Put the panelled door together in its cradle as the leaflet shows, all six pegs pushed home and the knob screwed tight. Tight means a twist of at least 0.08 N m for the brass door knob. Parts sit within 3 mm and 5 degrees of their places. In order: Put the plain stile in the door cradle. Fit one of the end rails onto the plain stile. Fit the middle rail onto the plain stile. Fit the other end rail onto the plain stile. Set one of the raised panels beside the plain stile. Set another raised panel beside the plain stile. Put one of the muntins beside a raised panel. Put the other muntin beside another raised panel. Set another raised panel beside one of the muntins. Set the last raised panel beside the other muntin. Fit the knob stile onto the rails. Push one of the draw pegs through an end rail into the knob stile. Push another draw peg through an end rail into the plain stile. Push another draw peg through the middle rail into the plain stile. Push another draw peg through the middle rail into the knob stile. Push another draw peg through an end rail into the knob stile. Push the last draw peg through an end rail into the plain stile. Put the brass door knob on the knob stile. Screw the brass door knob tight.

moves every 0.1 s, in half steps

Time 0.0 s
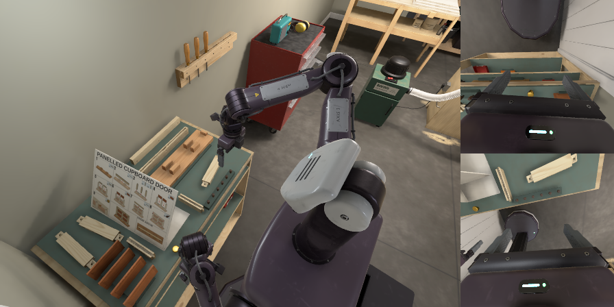C549 R508686403500600500559500581110e579591401 L482730310500600500441500419110e514706231

R501498496 L501500498
B502496498
B507487491
L502498501 B514475483
B520463475
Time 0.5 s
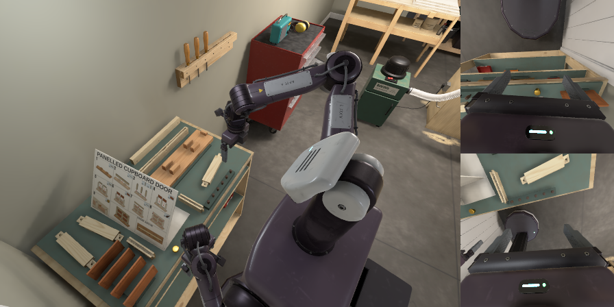C549 R513685411500600501562499579110e583590406 L484730320500600501438501422110e513706239

B524455469
B527449466
B528447465
B526450466
B523456469
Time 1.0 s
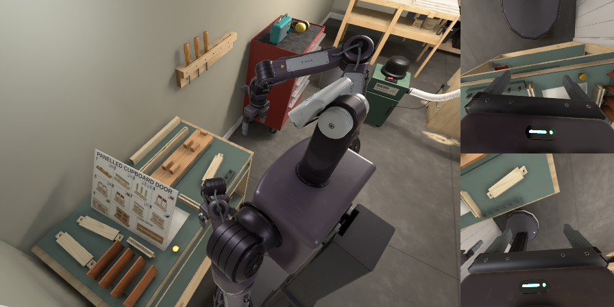C549 R537686449500600499572500570110e604591432 L496730362500600499428499430110e513706275

B519465475
B513475483
B506487492
B504494496
B509490492
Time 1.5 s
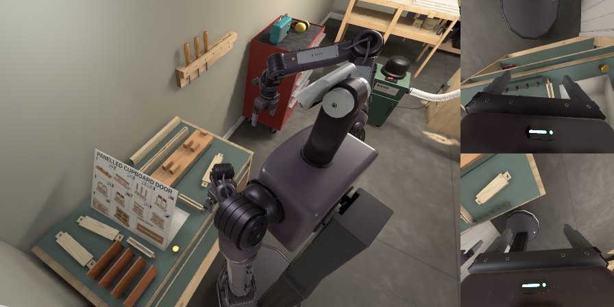C549 R546685459500600500575500566110e615590442 L501730375500600500425500434110e516705290

B519479483
B527469475
B533461470
B537455467
B538454465
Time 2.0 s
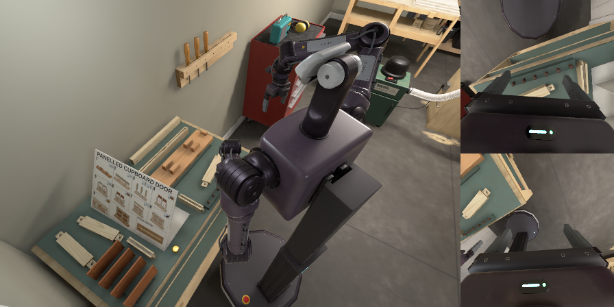C549 R564686488500600499582500558110e629591460 L510730409500600499418500442110e515706319

B536456466
B532461470
B526468476
B518478483
B510488491
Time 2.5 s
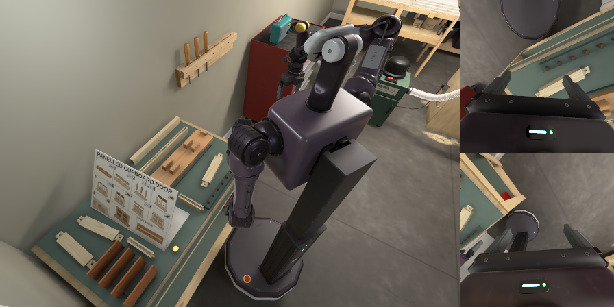C549 R584686510500600499587501550110e647590478 L522730436500600499413499450110e519706348

hold
hold
hold
hold
hold
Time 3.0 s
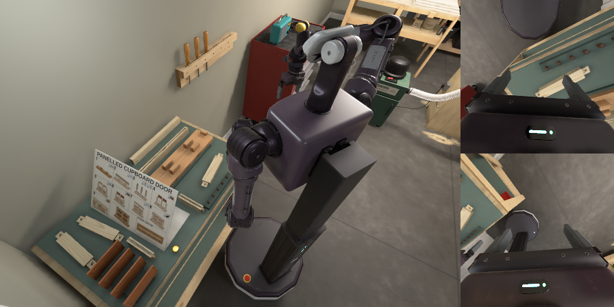C549 R583685508500600500587500550110e647590478 L522730435500600500413500450110e519706350

hold
hold
hold
R498496493
hold
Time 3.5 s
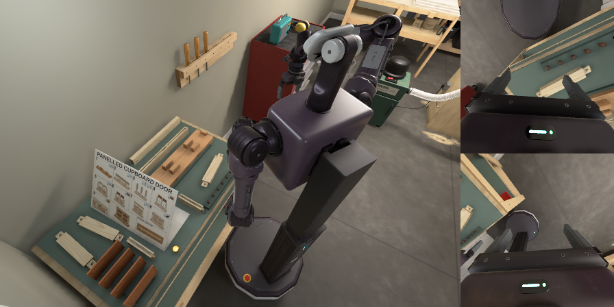C549 R583685509500600500587500550110e647591479 L522730435500600500413500450110e519706350

L490500497500496500490
L476500496500488500500
L456500493500478500483
L439502488502470501500
L431502486502464501476
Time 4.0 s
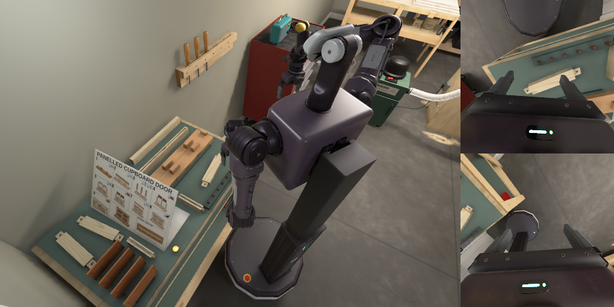C549 R583686509500600500587500550110e647591479 L511730434500600500424500435090e519705349

L427502487500462500500
L427502487500462500493
L427502487500464500500
L427504487499464502493
L427502487499462502500
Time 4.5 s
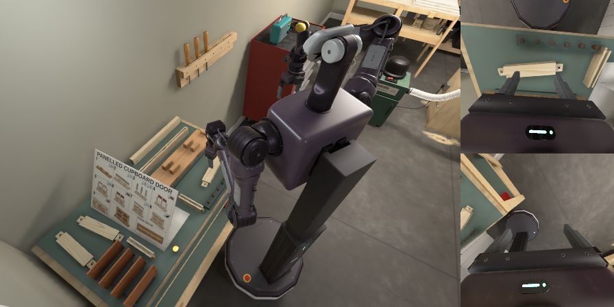C549 R583686509500600500587500550110e647591479 L491731431500600500452500412072e521706350

L426502489500462500493
L426502489500464500500
L426502489499464502493
L426502489499462502500
L426502489499462502493
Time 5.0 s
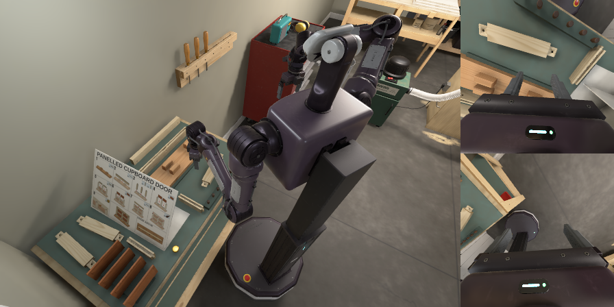C549 R583686509500600500587500550110e647591479 L470732428500600500487500401052e517707357

L428502491500464500500
L427502493502464501494
L427502493501462502500
L427502495499462502495
L426500499500464500500
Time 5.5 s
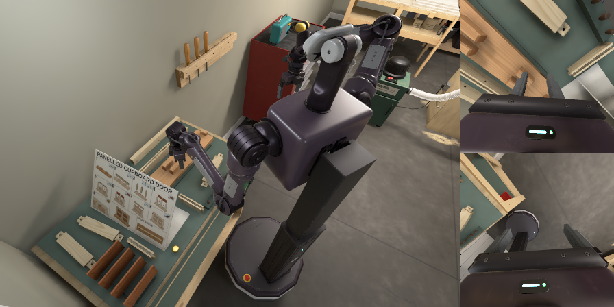C549 R583686509500600500587500550110e647591479 L450733427500600500523500403040e509707364

L427500503500464500500
L430500508499462502500
L430500515499462502500
L431500519500464500500
L434498524502464501500
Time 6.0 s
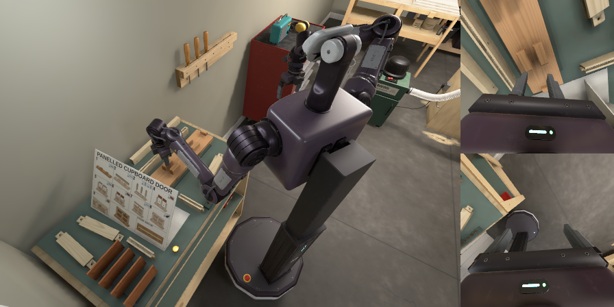C549 R583686509500600500587500550110e647591478 L430733432501600500556499417040e496704375

L435498528501462502500
L437498533499464502500
L437498533499464502500
L441498534502464501500
L446498531502468501500
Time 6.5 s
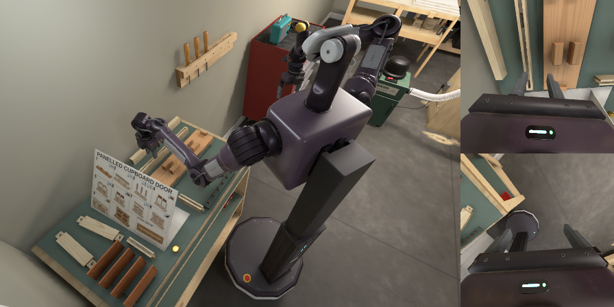C549 R583686509500600500587500550110e648591478 L412733441501600500581499441040e483696388

L459496522499476502500
L476496512499484502500
L490498506
hold
hold
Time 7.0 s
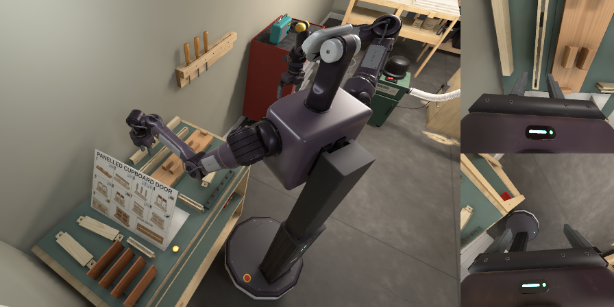C549 R583686509500600500587500550110e648591478 L407733444500600500587500450040e479691393

hold
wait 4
L503498497
hold
L503498497
hold
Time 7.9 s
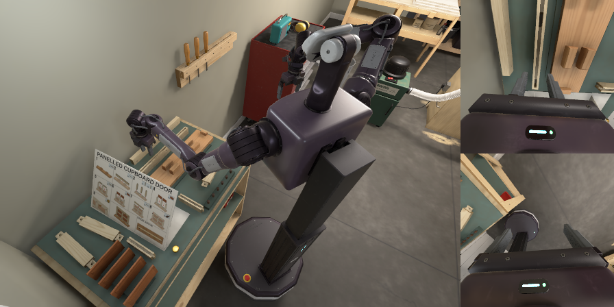C549 R583686509500600500587500550110e648591478 L407733444500600500586500450040e479692393

hold
L509508513
L519518530
L529528545
L535534555
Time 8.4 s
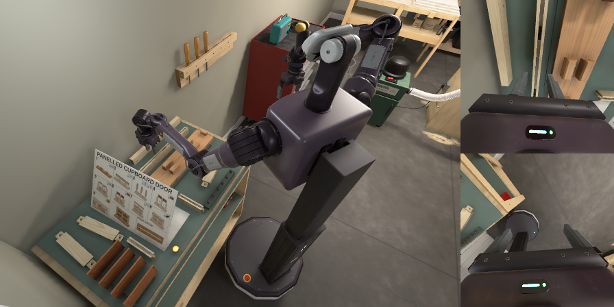C549 R583686509500600500587500550110e648591478 L412738452500600500586500450040e481691396

L538538562
L538540560
L533540554
L528538545
L520536528
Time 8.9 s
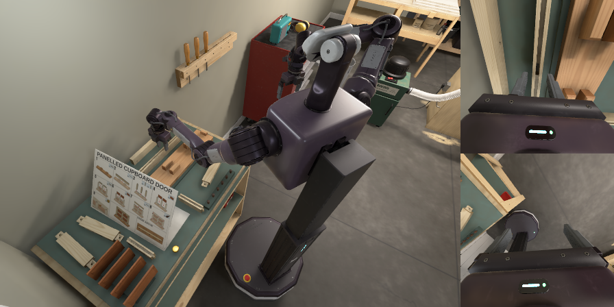C549 R583686509500600500587500550110e648591478 L420750467500600500586500450040e486688406

L511536513
L503534503
L501528498
L503518497
L503508497
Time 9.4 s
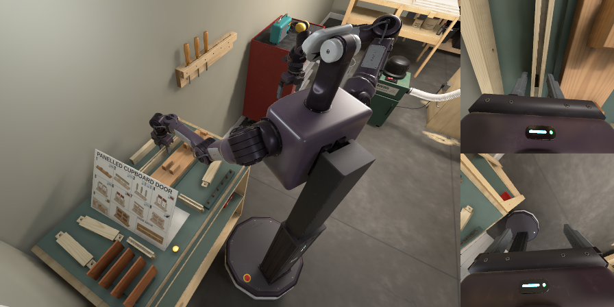C549 R583686509500600500587500550110e648591478 L421758468500600500586500450040e487687409

L501502496
hold
hold
L501498498500498500460
hold
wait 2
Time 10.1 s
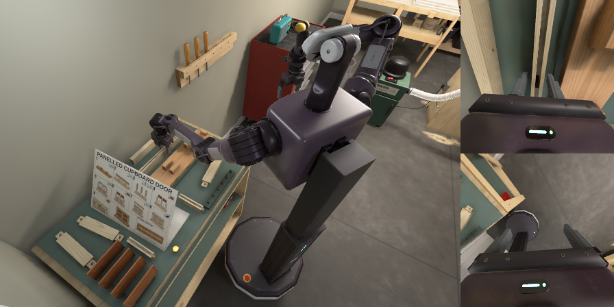C549 R583686509500600500587500550110e648591478 L421758468500600500587500450036e486687410

hold
hold
hold
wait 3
L501488496
L501474496
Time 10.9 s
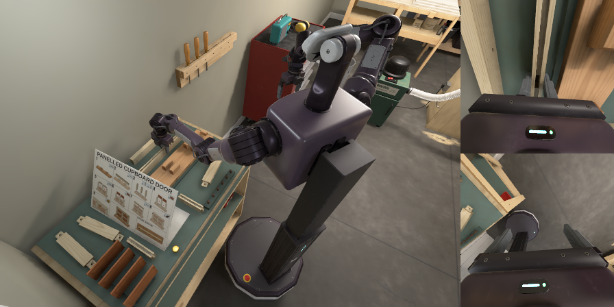C549 R583686509500600500587500550110e648591478 L421757468500600500587500450022e487687409

L503458495
L513446491
L527436484
L543436476
L562448469
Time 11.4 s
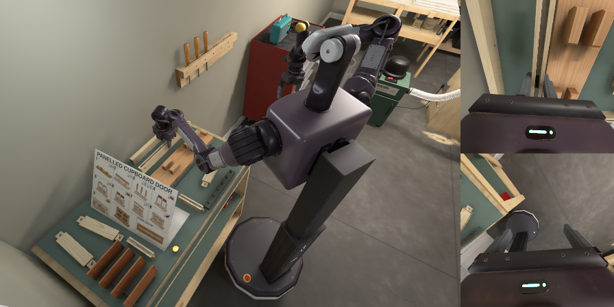C549 R583686509500600500587500550110e648591478 L429742464500600500587501450022e488693402

L574462464
L576478462
L571490467
L550496476
L526498486
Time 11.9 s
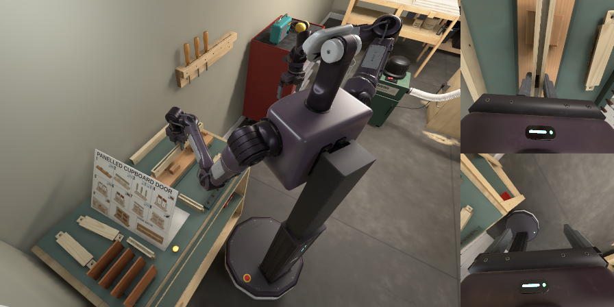C549 R583686509500600500587500550110e648591478 L446738457500600500587500450022e492701386

L510500492
L503500497500502500500
hold
hold
hold
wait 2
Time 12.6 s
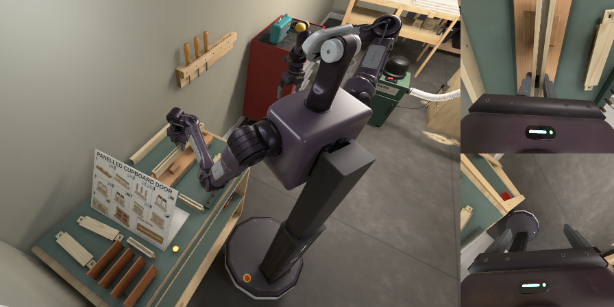C549 R583686509500600500587500550110e648591478 L447738456500600500586500450022e492701385

L497498497
hold
L501496498
hold
hold
L501504496
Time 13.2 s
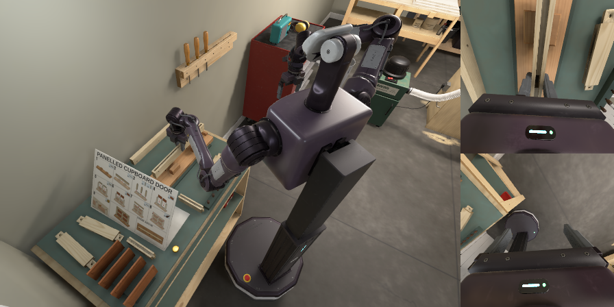C549 R583686509500600500587500550110e648591478 L446738456500600500586500450022e492701385

L501514496
L502520499
L502520499
L501522498
L501522498
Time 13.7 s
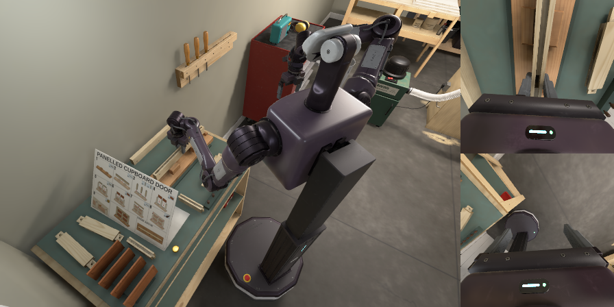C549 R583686509500600500587500550110e648591478 L446744456500600500586500450022e495702386

L501522498
L501524498
L501522498
L501516498
L501508498
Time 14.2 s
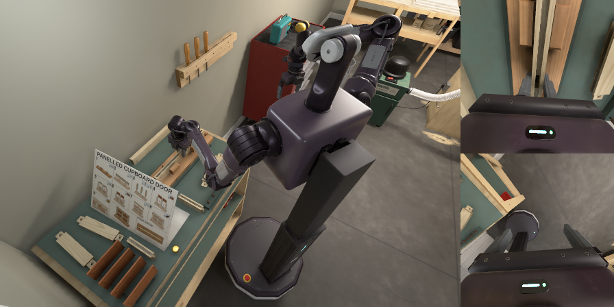C549 R583686509500600500587500550110e648591478 L446750456500600500586500450022e498703388

L501504496
L501504496500498500500
hold
hold
L501506496500498500514
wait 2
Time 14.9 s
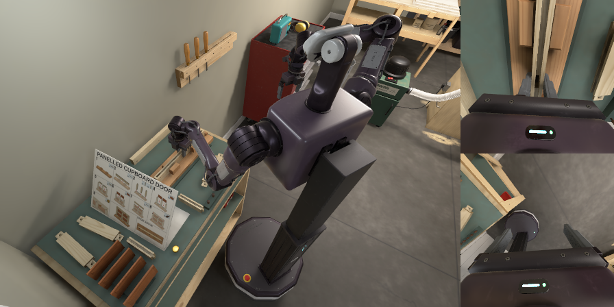C549 R583686509500600500587500550110e647591479 L446750456500600500586501450022e499703388

hold
hold
hold
L501496498
hold
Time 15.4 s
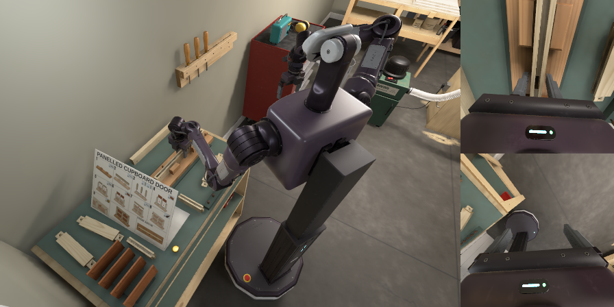C549 R583686509500600500587500550110e648591478 L446751456500600500587500450036e499703388

hold
hold
L501484498
L501468498500500500506
L502456499500502500500
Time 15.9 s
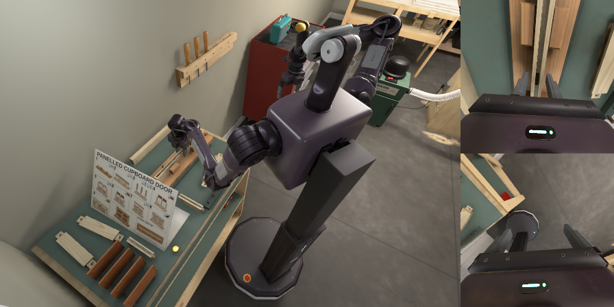C549 R583686509500600500587500550110e648591478 L446747456500600500587500450036e497702387

L510450503499502502514
L526458511497506505500
L544472522492512506509
L562484533489516510500
L574494540488518513505
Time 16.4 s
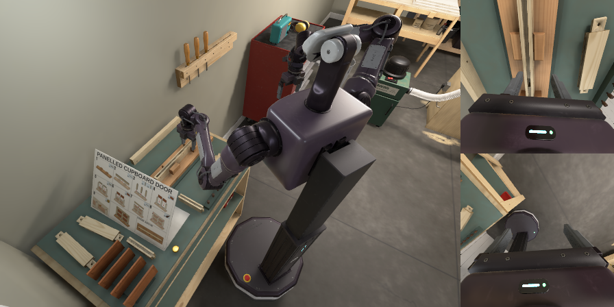C549 R583686509500600500587500550110e648591478 L458739463492600494581503441064e491700386

L579500544486520513500
L579502544487520511500
L580504542487520511500
L576510541485518510500
L571514537485518510500
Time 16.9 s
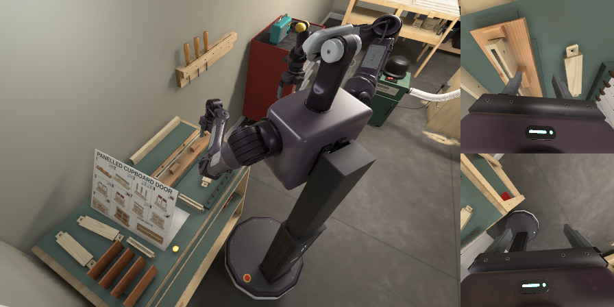C549 R583686509500600500587500550110e648591478 L479741475478596482569502427064e490697396

L560516532488516507500
L540514521493510504500
L522506510497506503500
L508502500
hold
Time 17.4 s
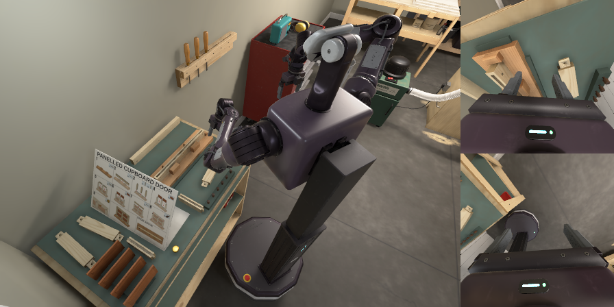C549 R583686509500600500587500550110e648591478 L487744480473594478563500422064e495695404

hold
hold
B500499501
B499496508
B496489520
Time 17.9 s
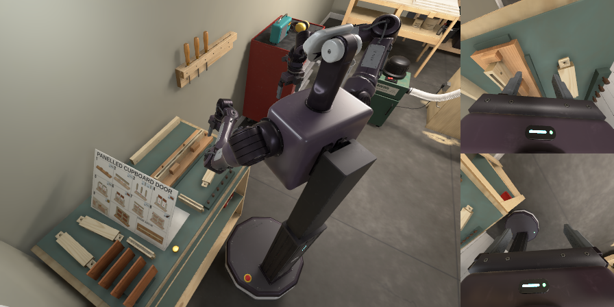C549 R582686510500600500586500551110e647591479 L487744478474594478564500423064e495695403

B494480535
B492473548
B490468558
B489463565
B489461569
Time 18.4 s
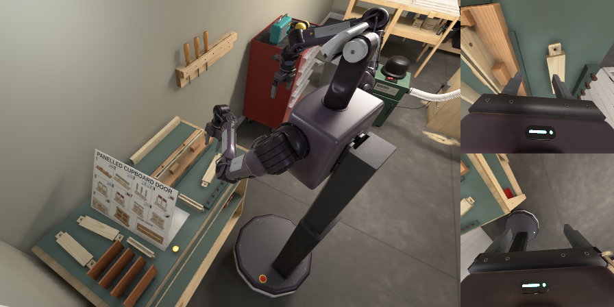C549 R573685513500600500573500568110e643591495 L486743462479594473579500439064e508695392

B489460571
B490461569
B490464563
B491470555
B493476545
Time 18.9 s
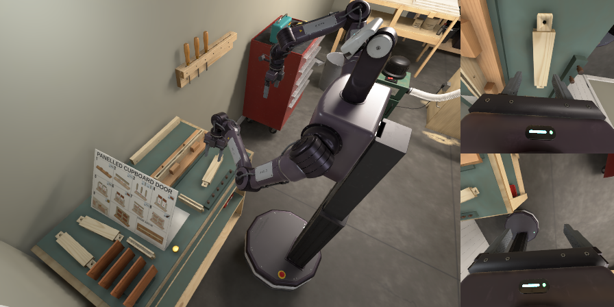C549 R561686515500600500555500584110e632591515 L488743445486594469591501459064e528695381

B495482532
B497490518
hold
hold
hold
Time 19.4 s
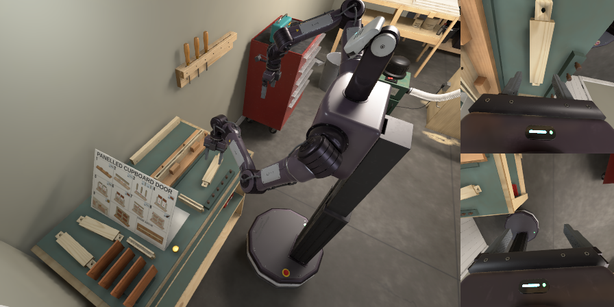C549 R558686514500600500551500586110e628590519 L489744441487594468593500463064e533695379

hold
hold
hold
hold
hold
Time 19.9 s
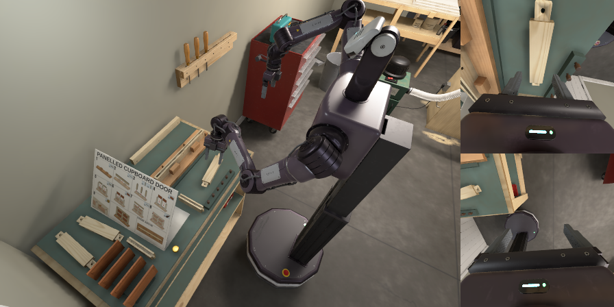C549 R558686514500600500551500586110e629591519 L489743441487594468593500463064e533695379

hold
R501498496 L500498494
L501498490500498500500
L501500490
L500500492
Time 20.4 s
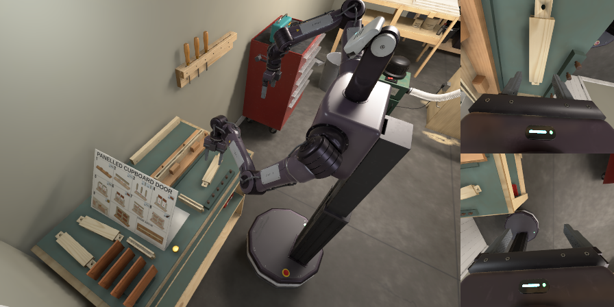C549 R558686514500600500551500586110e629591519 L489744440487594468593500464064e533695378

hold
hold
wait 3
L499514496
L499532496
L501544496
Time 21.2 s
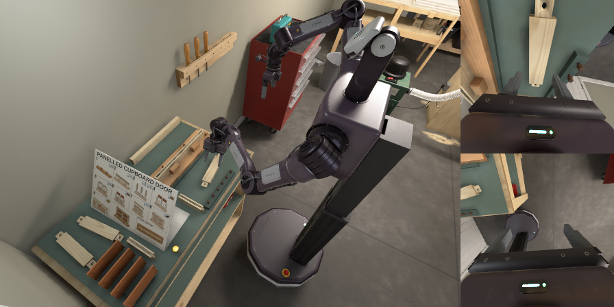C549 R558686514500600500551500586110e629591519 L488747440488594468593500464064e534696378

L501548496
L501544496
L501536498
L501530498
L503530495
